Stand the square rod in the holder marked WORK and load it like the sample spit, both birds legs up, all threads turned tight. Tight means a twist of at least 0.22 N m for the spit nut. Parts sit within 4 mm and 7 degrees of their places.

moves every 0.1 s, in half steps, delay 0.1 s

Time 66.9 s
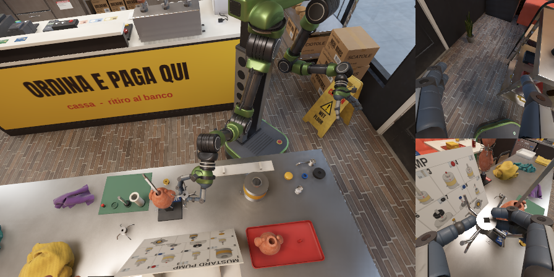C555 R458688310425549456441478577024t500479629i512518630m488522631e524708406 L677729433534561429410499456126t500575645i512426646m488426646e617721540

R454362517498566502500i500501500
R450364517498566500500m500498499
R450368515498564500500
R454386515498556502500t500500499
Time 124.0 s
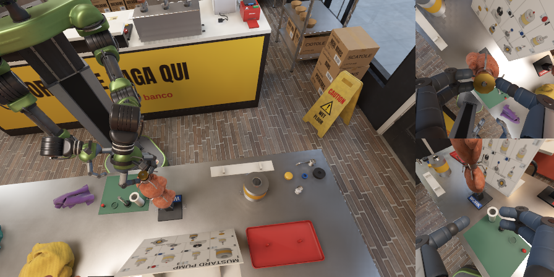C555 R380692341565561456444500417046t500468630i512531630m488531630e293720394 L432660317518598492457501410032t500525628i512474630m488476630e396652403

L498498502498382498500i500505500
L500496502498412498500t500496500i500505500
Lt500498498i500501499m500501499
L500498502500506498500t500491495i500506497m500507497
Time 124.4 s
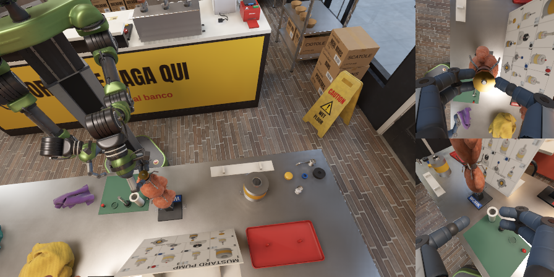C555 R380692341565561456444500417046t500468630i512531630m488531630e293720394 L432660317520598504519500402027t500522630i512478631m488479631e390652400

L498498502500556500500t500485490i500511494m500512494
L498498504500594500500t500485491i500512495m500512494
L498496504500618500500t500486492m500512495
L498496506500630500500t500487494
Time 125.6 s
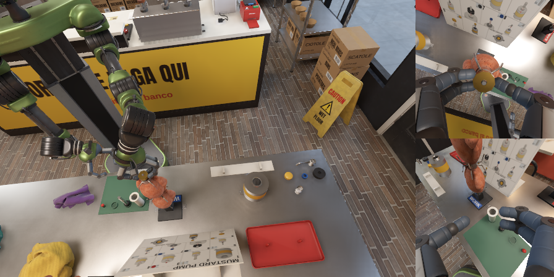C555 R380692341565561456444500417046t500468630i512531630m488531630e292720394 L431660317509598481409500459027t500523629i512477630m488479630e403642404

L498500504500382500500i500497500
L498498502498372500500t500502500i500499500m500498500
L498498502498368498500t500500502i500501501m500501501
L498498502498372498500t500497502i500504501m500504501
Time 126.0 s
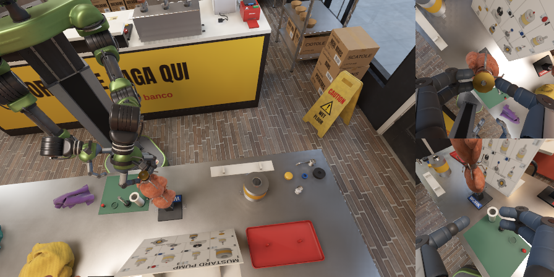C555 R380692341565561456444500417046t500468630i512531630m488531630e292720394 L432660317518598492456501410032t500524628i512475630m488476630e396653403

L498498502498380498500
L500498502498412498500t500496500i500505500m500504500
L500496502500450498500t500495497i500503498m500503498
L500498502500506498500t500488492i500508495m500509495
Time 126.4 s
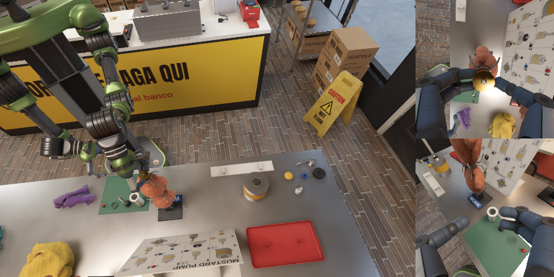C555 R380692341565561456444500417046t500468630i512531630m488531630e293720394 L432660317520598505522500402026t500522630i512479631m488478631e390652400

L498498504500556500500t500483489i500511494m500513493
L498496504500596500500t500486492i500510496m500512495
L498496506500618500500t500486493i500510496m500513495
L498496504500630500500
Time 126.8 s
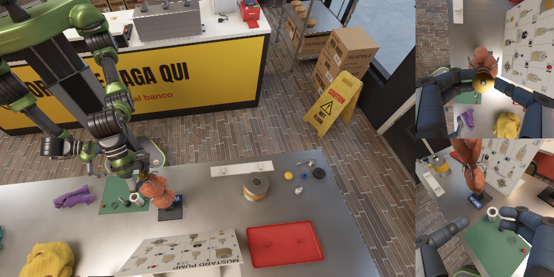C555 R380692341565561456444500417046t500468630i512531630m488531630e293720394 L431661317521598498487501401023t500520628i512479630m488479630e394654402

L498496504498634502500t500487493m500512495
L498494504498630502500
L498494504498620504500t500489495i500509497m500511496
L496494504498588504500t500495498i500504499m500505499
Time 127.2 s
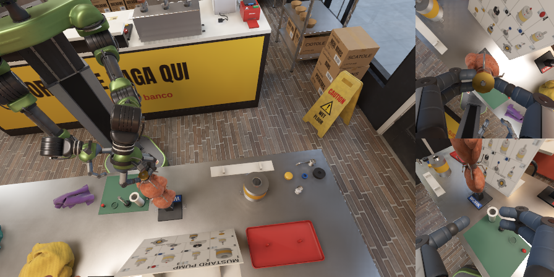C555 R380692341565561456444500417046t500468630i512531630m488531630e292720394 L431661317512598483416501446023t500520628i512479630m488479630e402645404

L496496504500550502500t500501500i500499500m500500501
L498496504500494500500t500501500i500498500m500499500
L498496504500446500500t500502499i500497499m500497499
L498498502500404500500t500502499i500497499m500497499
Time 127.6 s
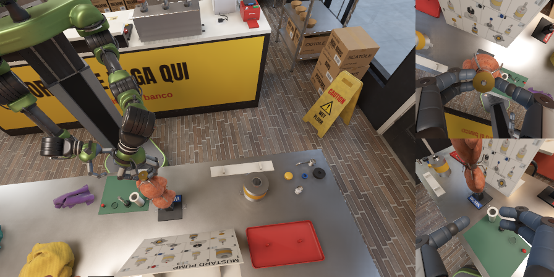C555 R380692341565561456444500417046t500468630i512531630m488531630e292720394 L431660317509598481409501458027t500522629i512478630m488477631e403642404

L498500502500382500500
L498500502498370500500
L498498502498366500500t500500502i500501501m500501501
L498498502498372498500t500497502i500504501m500504501
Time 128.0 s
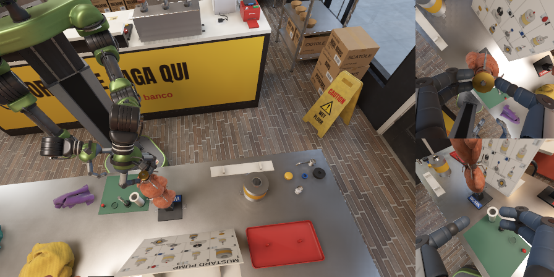C555 R380692341565561456444500417046t500468630i512531630m488531630e292720394 L432660317519598492457501410032t500524628i512475630m488475630e396653403

L500498502498382498500
L500498502498414498500t500497500i500505500m500505500
L500498502500452498500t500495497i500503498m500503498
L500498504500506498500t500488492i500508496m500507496
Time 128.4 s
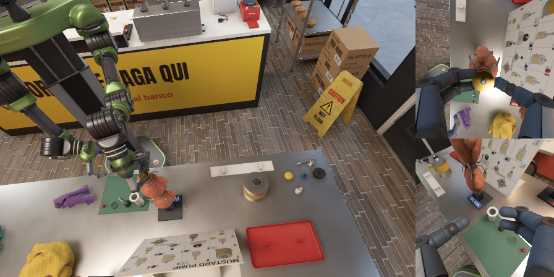C555 R380692341565561456444500417046t500468630i512531630m488531630e293720394 L432660317520598504519500402026t500522630i512478631m488479631e390652400

L498498504500554500500t500484489i500511494m500510494
L498496504500594500500t500487492m500509496
L498496504500618500500t500491496i500509496m500507498
L500494504498630500500t500490496i500510496
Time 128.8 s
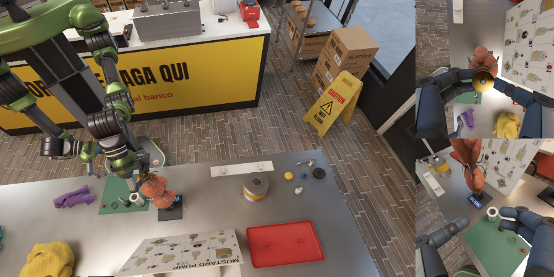C555 R380692341565561456444500417046t500468630i512531630m488531630e293720394 L431661317521598497478501402023t500519627i512478630m488480629e394653402

L498496504498636502500t500488494i500512495m500508497
L498496504498630502500
L498496504500620502500t500489495i500511496
L498496504498588504500t500495498i500505498m500504499
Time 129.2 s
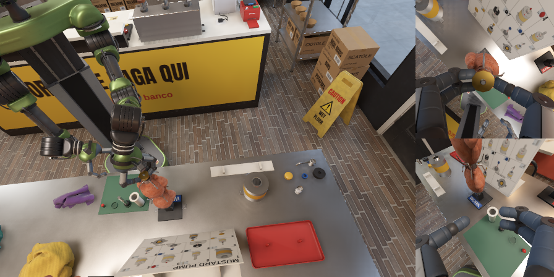C555 R380692341565561456444500417046t500468630i512531630m488531630e292720394 L431661317513598483416502445023t500519628i512478630m488481630e402645404

L496496504500552504500t500501500i500500501m500499500
Lt500502500i500498500m500498500
L498496504500506500500t500503500i500497500m500497500
L498498504t500503499i500497499m500496500
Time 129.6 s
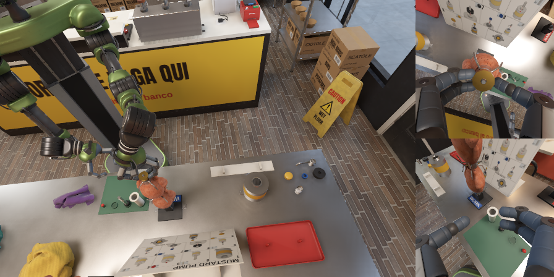C555 R380692341565561456444500417046t500468630i512531630m488531630e292720394 L431660317507598481406500466027t500522629i512476631m488479630e404637404

Lm500497500
Li500500499
hold
Lt500501501i500500501m500499500
Lt500502502i500500501
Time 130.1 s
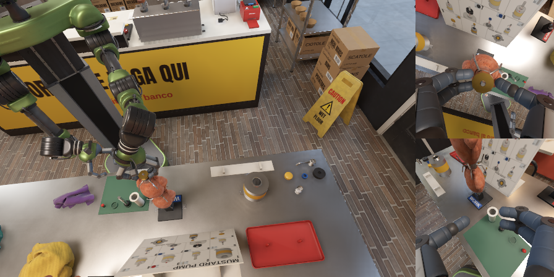C555 R380692341565561456444500417046t500468630i512531630m488531630e292720394 L431660317507598481406500466034t500526629i512474631m488475630e404637404

L498500506
Lm500499501
hold
hold
L498496504500464500500
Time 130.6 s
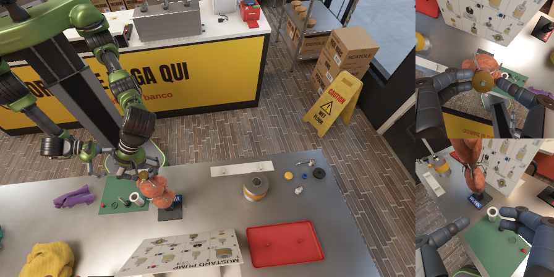C555 R380692341565561456444500417046t500468630i512531630m488531630e292720394 L431661317507598481406500466035t500526630i512475631m488474631e404638404

L500496504500428500500
L498498504500394500500
L498498504498378500500
L496498502498368500500
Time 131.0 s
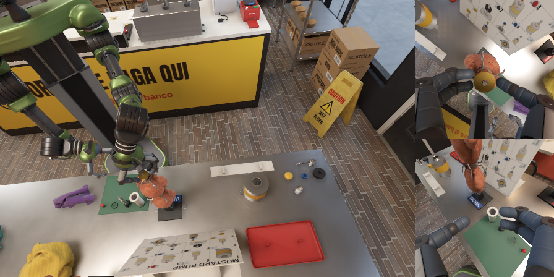C555 R380692341565561456444500417046t500468630i512531630m488531630e292720394 L431660317516598488436501423035t500526630i512475631m488474631e400650404

L498498502498368498500t500496500i500504500m500504500
L498496500498374498500t500495500i500505500m500505500
L500496502498388498500t500495500i500505500m500505500
L500496502500424498500t500498499i500502499m500502499
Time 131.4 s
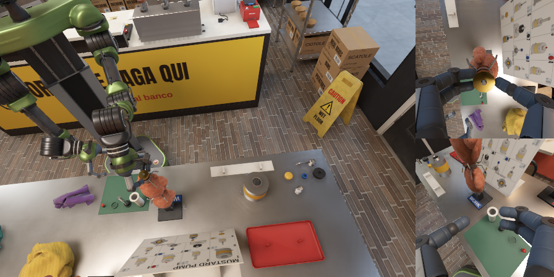C555 R380692341565561456444500417046t500468630i512531630m488531630e293720394 L432660317520598501507500400027t500523630i512478631m488478631e392653401

L500498504500466498500t500491495i500506497m500507497
L498498504500522500500t500484490i500511494m500512494
L498498504500568500500
L498496504500604500500t500489495i500509497m500509497
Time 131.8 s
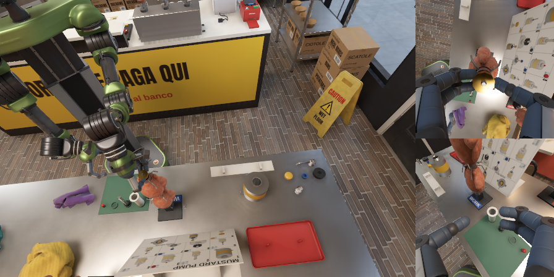C555 R380692341565561456444500417046t500468630i512531630m488531630e293720394 L431661317521598500499501400023t500520628i512479630m488480630e392654401

L498496504500624500500m500508497
L498496504498632500500t500489495i500510497m500509497
L498496504498634502500t500488494i500510496
L498496504498626502500m500510496
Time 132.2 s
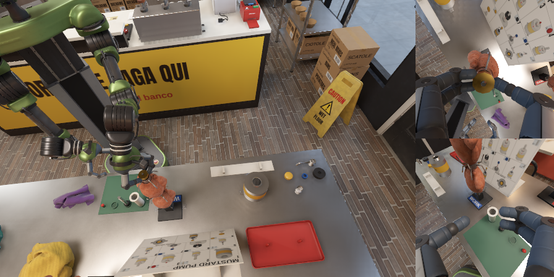C555 R380692341565561456444500417046t500468630i512531630m488531630e292720394 L431661317516598486429501429023t500520628i512480630m488480630e399651404

L498496504500612502500t500491496i500508497m500507498
L498496504500576502500t500497499i500503499m500503499
L496496504500536502500t500501500i500499500m500499500
L498498504498480502500t500502500i500498500m500498500
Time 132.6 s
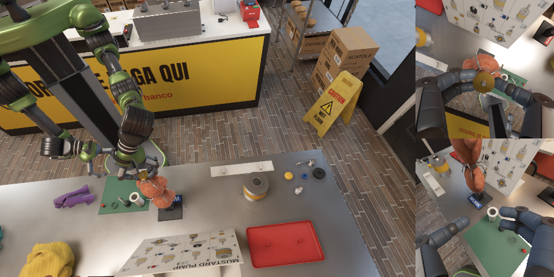C555 R380692341565561456444500417046t500468630i512531630m488531630e292720394 L431660317508598481407501464025t500522629i512479631m488479630e404639404

L498498504498432500500t500503500i500497500m500497500
L498498504500396500500t500503499i500497499m500497499
L498498502500376500500
L498498502500368500500i500498500m500498500
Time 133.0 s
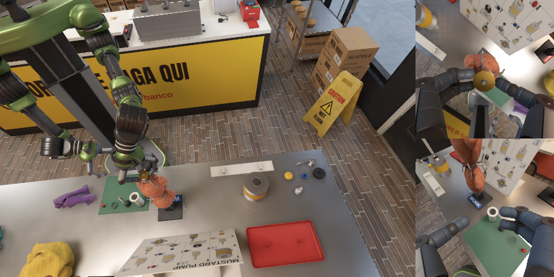C555 R380692341565561456444500417046t500468630i512531630m488531630e292720394 L431660317516598488436501423032t500525628i512476630m488476630e400650404

L498500502498368500500t500497501i500504501m500504501
L498498502498374498500m500504501
L500498500498388498500t500496501i500505500m500504500
L500496502498424498500t500497499i500502499
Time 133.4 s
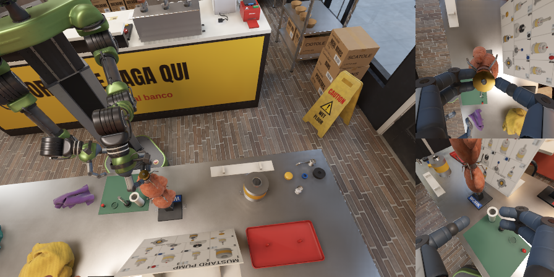C555 R380692341565561456444500417046t500468630i512531630m488531630e292720394 L432661317520598502507500400027t500523630i512478631m488478631e392653401

L498498502498466498500t500490494i500507496m500507496
L498498504500522498500t500483489i500511494m500513494
L498498504500568500500t500485490m500512494
L500496506500604500500t500485491i500512495m500514494
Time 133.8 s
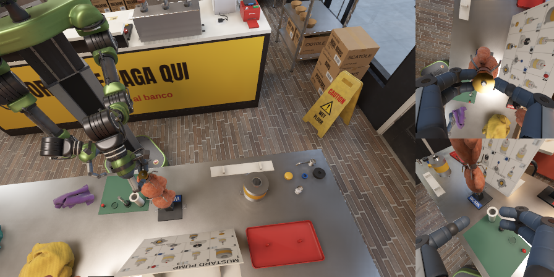C555 R380692341565561456444500417046t500468630i512531630m488531630e293720394 L431661317521598502506500400023t500520627i512480629m488479630e392654401

L500496504500624500500t500486493m500513495
L498496504498632500500
L498496504498634502500t500487493i500511496
L498496504498626502500i500510496m500512495
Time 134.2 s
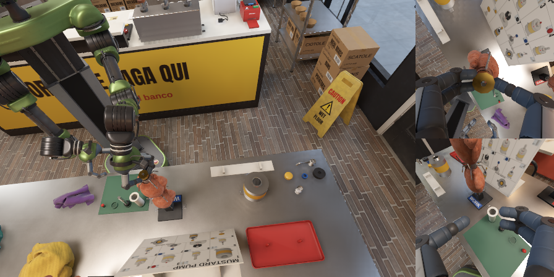C555 R380692341565561456444500417046t500468630i512531630m488531630e292720394 L431661317516598486429501429023t500520628i512480630m488480630e399651404

L496496504498614502500t500490495i500508497m500509497
L496496504498578502500t500497499i500503499m500503499
L496496504500536502500t500501500i500499500m500499500
L498496504500478502500t500502500i500498500m500498500
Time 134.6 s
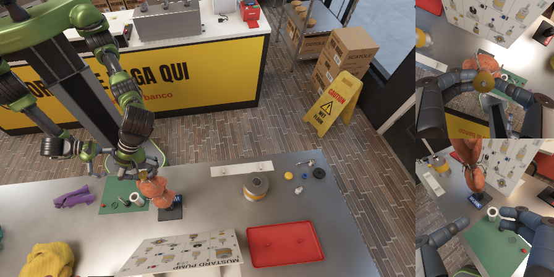C555 R380692341565561456444500417046t500468630i512531630m488531630e292720394 L431661317508598480407500464025t500522628i512480630m488479630e404640404

L498496504500432500500t500502500i500497500m500497500
L498498502500396500500t500502499i500497499
L498498502500376500500
L498500502498368500500
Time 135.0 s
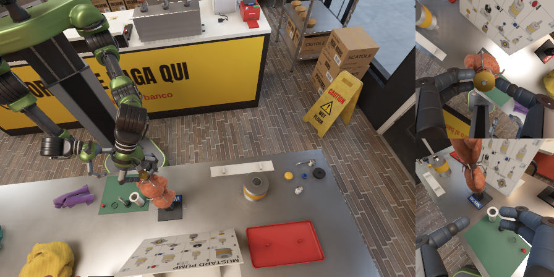C555 R380692341565561456444500417046t500468630i512531630m488531630e292720394 L431660317517598489444501417031t500524628i512476630m488476630e399650404

L500498502498368500500t500498502i500504501m500504501
L498498502498374498500i500504501
L498496502498388498500t500497502i500504501m500505501
L498498502498424498500t500497499i500502499m500502499
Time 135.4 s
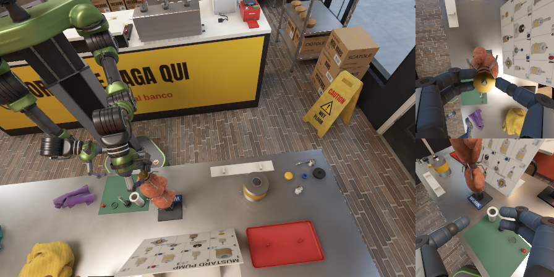C555 R380692341565561456444500417046t500468630i512531630m488531630e292720394 L431661317520598502507500400027t500523630i512479631m488479631e392653401

L500498502500466498500t500489493i500507496m500507496
L500498504500522498500t500483488i500512493m500511493
L500498504500568500500t500487492i500510495m500508496
L500496506500604500500t500491496i500509497m500506498
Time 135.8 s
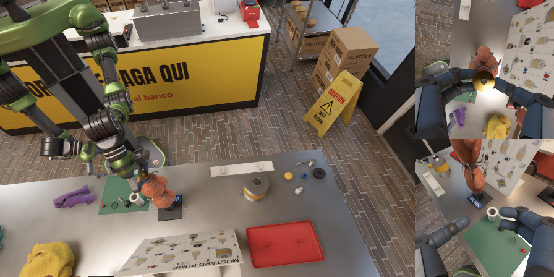C555 R380692341565561456444500417046t500468630i512531630m488531630e293720394 L431661317521598502506501400023t500520627i512479630m488481629e392654401

L498496506500624500500t500490496i500511496m500507498
L498496504498632500500t500488494i500512495m500508497
L498496504498634502500t500487493i500513494m500509496
L498496502498628504500t500488494i500512495m500508497
